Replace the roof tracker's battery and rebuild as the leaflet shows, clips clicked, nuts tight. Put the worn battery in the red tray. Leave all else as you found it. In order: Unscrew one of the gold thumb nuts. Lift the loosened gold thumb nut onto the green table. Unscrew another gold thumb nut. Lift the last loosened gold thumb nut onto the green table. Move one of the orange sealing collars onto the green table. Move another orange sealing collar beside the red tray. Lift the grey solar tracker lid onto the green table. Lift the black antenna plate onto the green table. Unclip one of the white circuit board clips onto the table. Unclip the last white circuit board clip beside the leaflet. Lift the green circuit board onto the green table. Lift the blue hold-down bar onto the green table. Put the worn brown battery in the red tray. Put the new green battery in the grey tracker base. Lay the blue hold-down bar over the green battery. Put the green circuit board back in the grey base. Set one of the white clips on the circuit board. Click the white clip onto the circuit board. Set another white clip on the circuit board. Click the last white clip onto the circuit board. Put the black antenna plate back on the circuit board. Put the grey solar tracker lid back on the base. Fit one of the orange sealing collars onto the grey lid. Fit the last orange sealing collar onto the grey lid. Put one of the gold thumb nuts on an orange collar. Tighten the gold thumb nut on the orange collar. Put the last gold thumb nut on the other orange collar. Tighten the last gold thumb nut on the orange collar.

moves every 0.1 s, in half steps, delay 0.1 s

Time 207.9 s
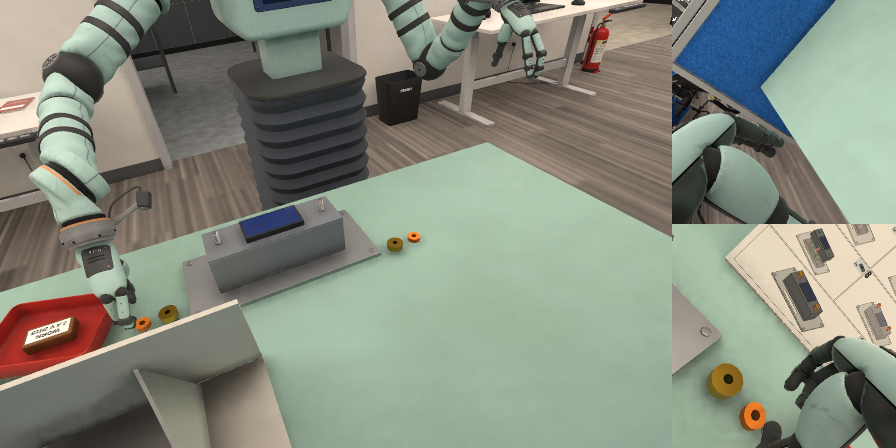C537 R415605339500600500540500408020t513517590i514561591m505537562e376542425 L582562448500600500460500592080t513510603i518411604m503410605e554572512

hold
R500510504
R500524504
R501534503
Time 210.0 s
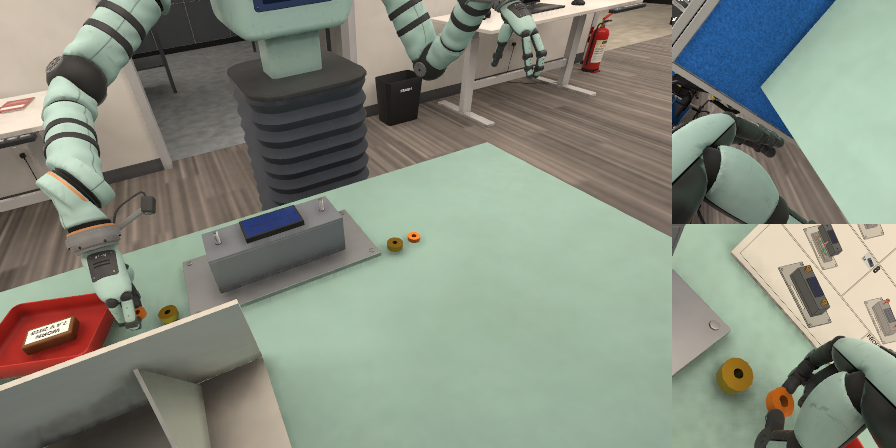C537 R415605340500600500540500408008t515525590i515555591m505537557e376543425 L582562448500600500460500592080t513510603i518411604m503410605e554572512

R532410526
R551424541i500494498m500500498
R569446554
R576470561
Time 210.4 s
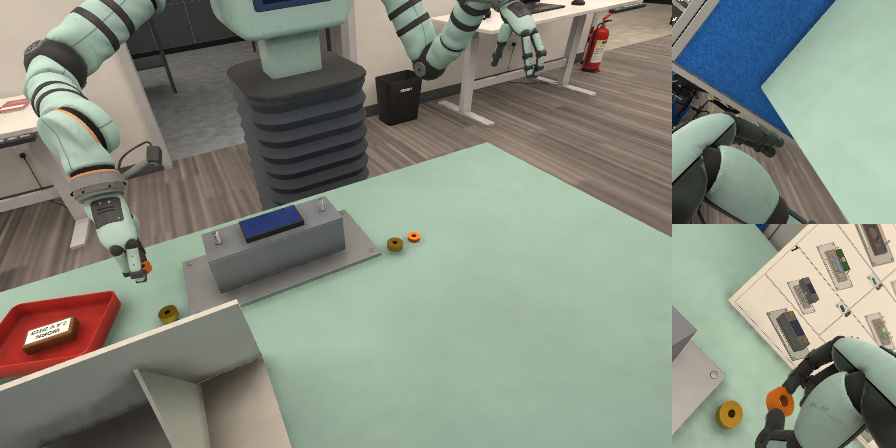C537 R424589347500600499540499408008t515525590i514555591m505537554e370537426 L582562448500600500460500592080t513510603i518411604m503410605e554572512

R577488563501500498500m500501499
R568494556
R554494544
R538496531
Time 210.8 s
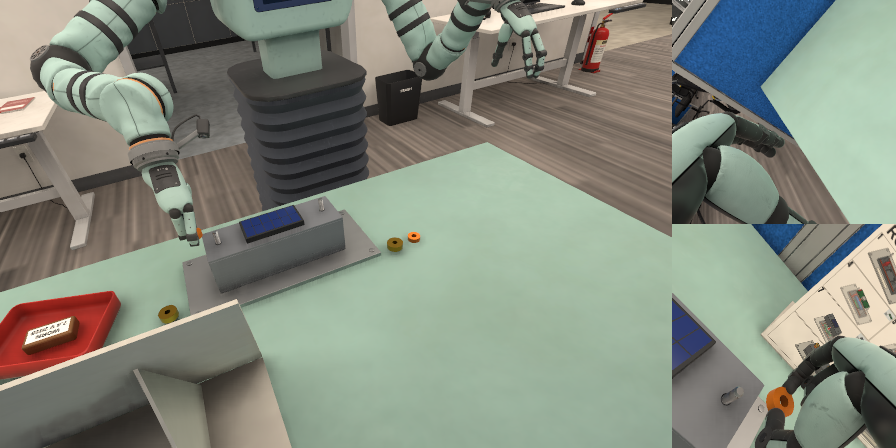C537 R439586359500600499540499408008t515525590i514555591m505538553e371539427 L582562448500600500460500592080t513510603i518411604m503410605e554572512

R522498518
R511498510
hold
R501498503
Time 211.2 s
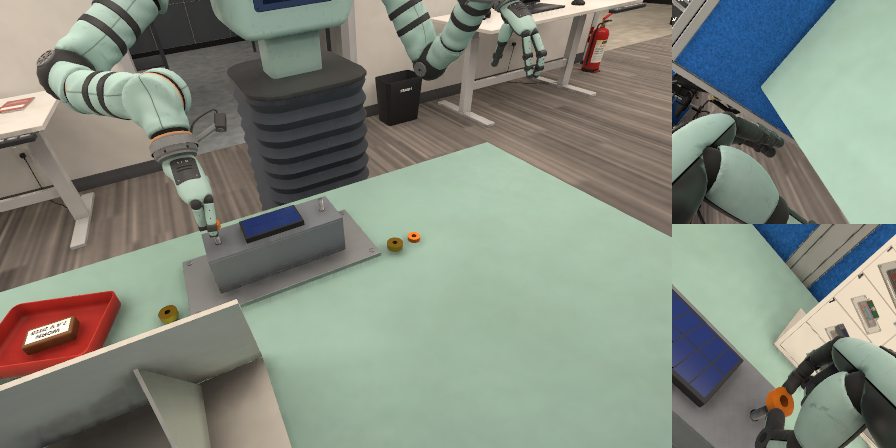C537 R443586362500600500540500408008t515525590i514555591m505538553e373541427 L582562448500600500460500592080t513510603i518411604m503410605e554572512

hold
R499498502
R498502504495500502500
R498506504491500504500
R498508504494500503500
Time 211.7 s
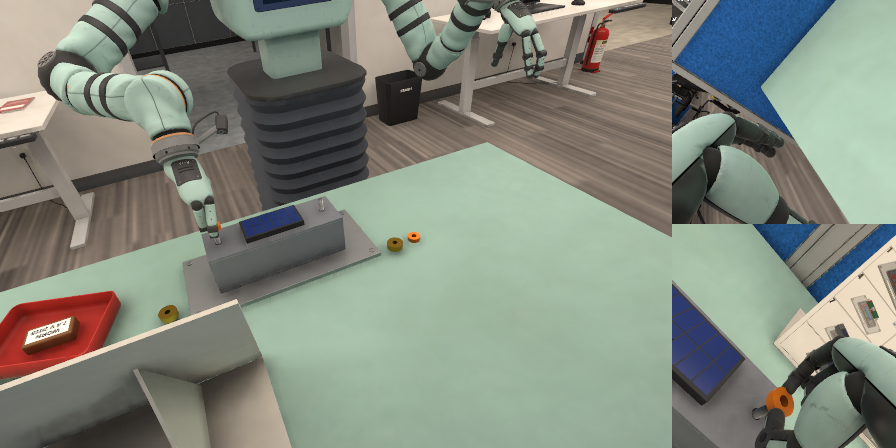C537 R443587362499600497540498408008t515525590i514555591m505538553e372542427 L582562448500600500460500592080t513510603i518411604m503410605e554572512

R498512504
R501522503499500502500
R501528503
R499520502
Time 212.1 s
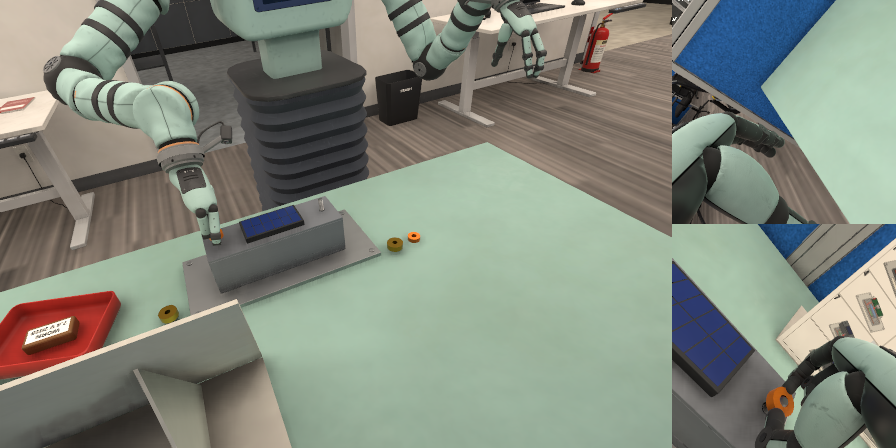C537 R443592363498600495540497408008t515525590i514555591m505538553e373544428 L582562448500600500460500592080t513510603i518411604m503410605e554572512

R499508502
R501502503
hold
hold
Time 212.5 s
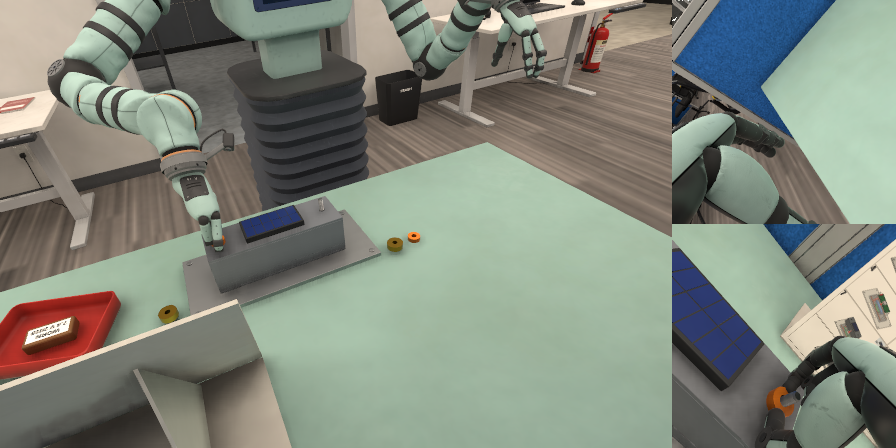C537 R443594363498600495540496408009t515525590i515555591m505538553e374545429 L582562448500600500460500592080t513510603i518411604m503410605e554572512

hold
Rt500502500i501497499
R499500502t500501500i500500501
Rt500499500i500501500
Rt500498500i500502500
Rt500497500i500503500
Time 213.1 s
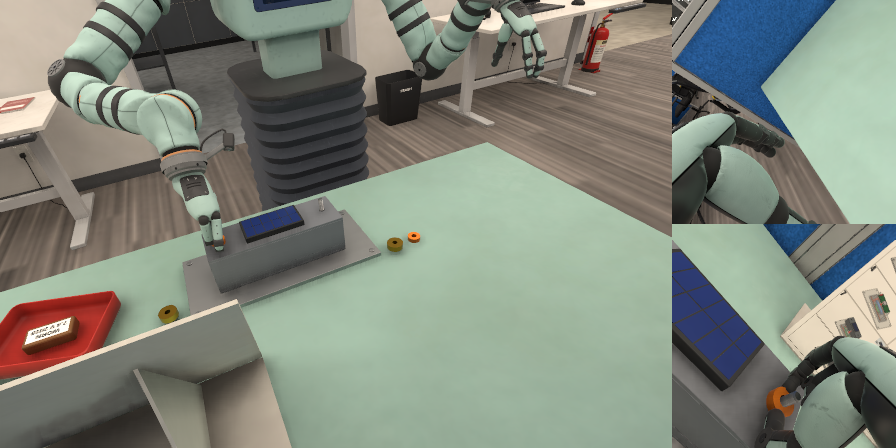C537 R443594363498600495540496408010t515525590i515555591m505538553e374545429 L582562448500600500460500592080t513510603i518411604m503410605e554572512

Rt499497500i499503500
Rt499493501i499507500m500499503
Rt499492501i499507501m500500505
Rt499492501i499507501m500500505
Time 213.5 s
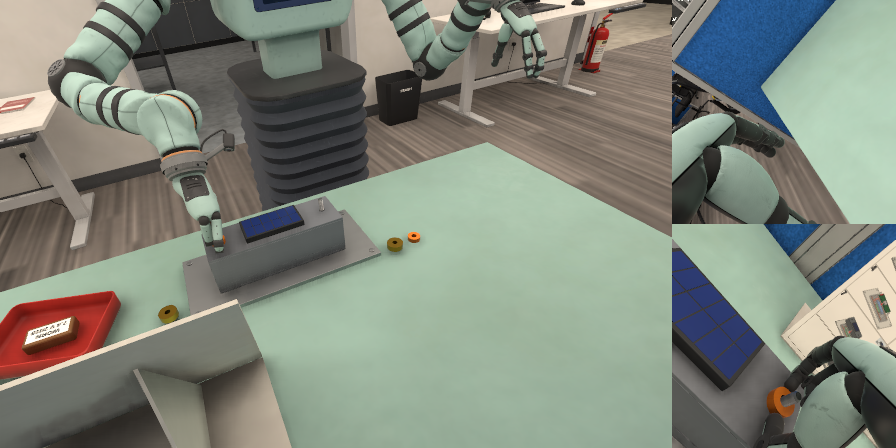C537 R443594363498600495540496408016t514520589i514560591m505537554e374545429 L582562448500600500460500592080t513510603i518411604m503410605e554572512

Rt499494501m500500505
R499482502t499496501m500499504
R499450502t500500501i500498500m500499504
R513434505t501505500i501494499m500500501
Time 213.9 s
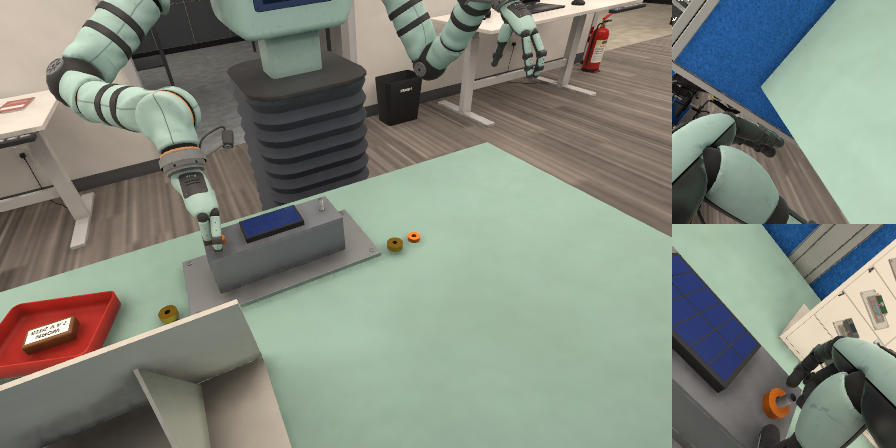C537 R443591363498600495540497408025t513513591i513565592m505537560e374545429 L582562448500600500460500592080t513510603i518411604m503410605e554572512

R537440511t501508499i501492498m500500497
R561458514501500498500t500500499i500499500m500500501e538496470
R583482519t500499500i500503501
R595498521502500501500
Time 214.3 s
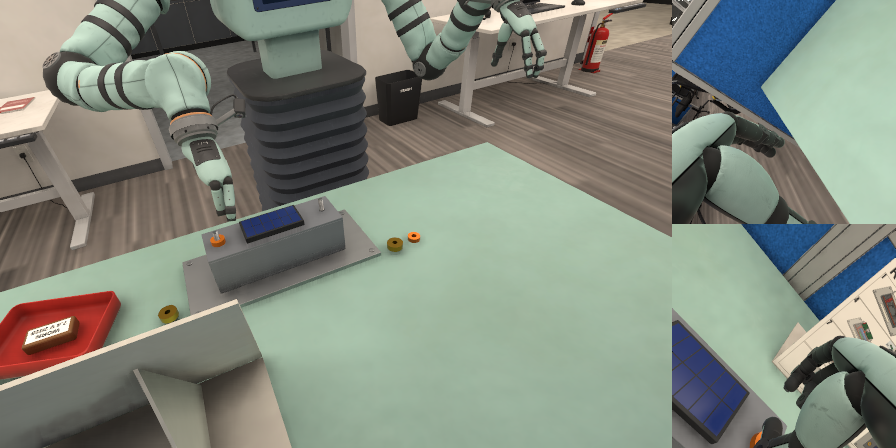C537 R453581365498600496540497408018t514518590i514560591m505536561e377542424 L582562448500600500460500592080t513510603i518411604m503410605e554572512

R598506520503500499500
R597510522
R596510524
R594510523501500498500
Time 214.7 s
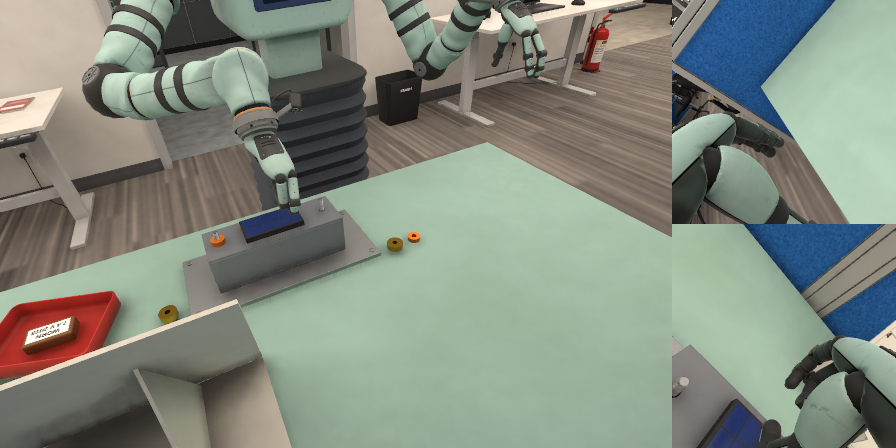C537 R475583369498600497540498408020t514517590i514562592m505536562e394547419 L582562448500600500460500592080t513510603i518411604m503410605e554572512

R595510521
R597510522
R597510522
R594514523501500498500e588494501
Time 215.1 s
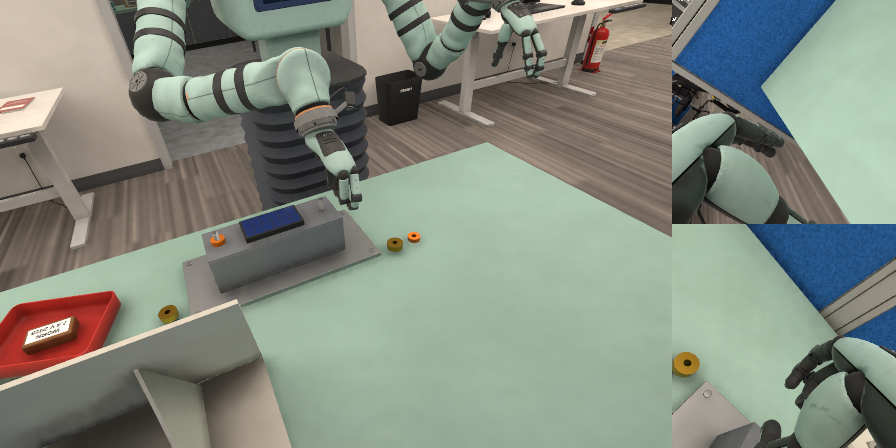C537 R496586374499600498540499408020t514517590i514563592m505536562e414550418 L582562448500600500460500592080t513510603i518411604m503410605e554572513

R593520522
R585530518501500498500
R573544516
R552552514
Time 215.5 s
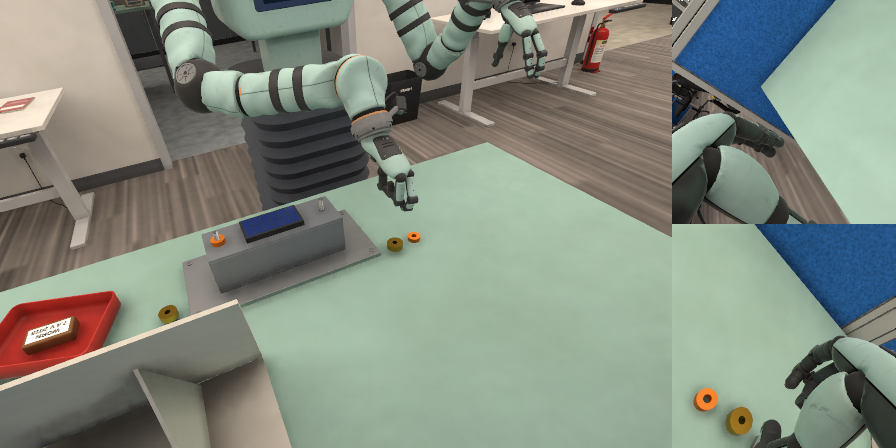C537 R517593378499600500540500408020t514517590i514563592m505536562e433549420 L582562448500600500460500592080t513510603i518411604m503410605e554572513

R529554509
R512544504
R502528501
R497516501501500498500
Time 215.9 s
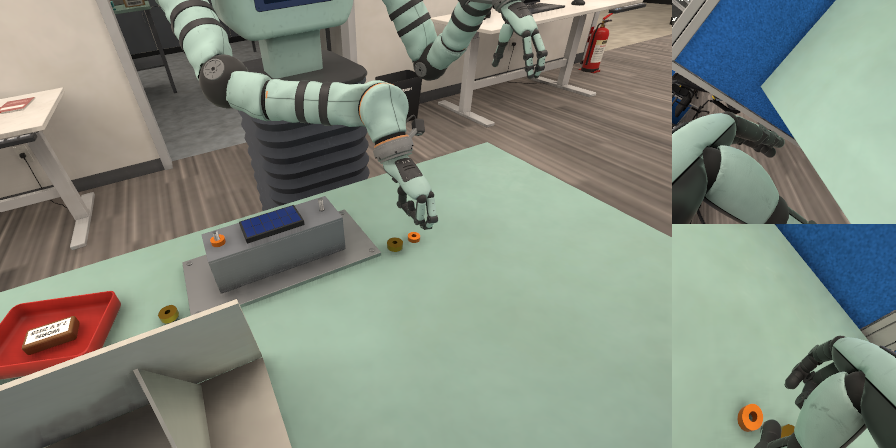C537 R523603380499600499540500408020t514517590i514563592m505536562e443549424 L582562448500600500460500592080t513510603i518411604m503410605e554572513

hold
R497498501
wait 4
R496496500
hold
